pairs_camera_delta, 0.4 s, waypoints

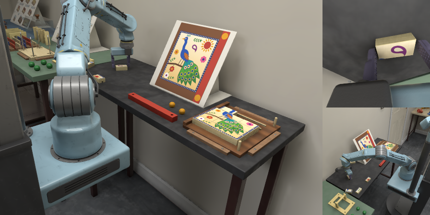R -171 -216 1358, -3 90 44, -95 10 -28, 64. Base. Camera 443, 4 -89 -45

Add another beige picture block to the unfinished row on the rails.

position x=+0 y=+1 z=+0 rotation rx=+0.0 ry=+0.0 rz=+0.1 grip=-40 | base forward=+0 left=+0 turn_left=+0.0
